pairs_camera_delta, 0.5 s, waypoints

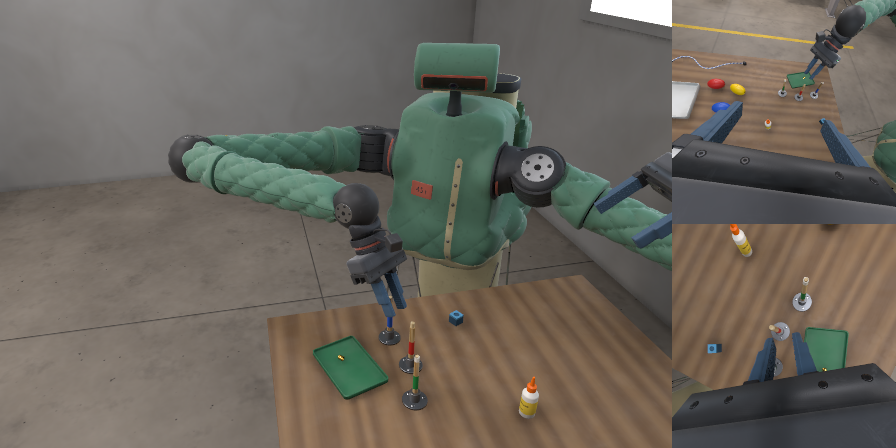R 113 159 1011, 36 92 13, -70 36 -62, 24. L 443 -5 812, -77 58 27, -1 -44 90, 110. Camera 773, -3 -88 -48

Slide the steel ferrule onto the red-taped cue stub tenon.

R: position x=-10 y=-31 z=+74 rotation rx=+19.6 ry=-10.0 rz=+16.9 | L: position x=+0 y=+1 z=+0
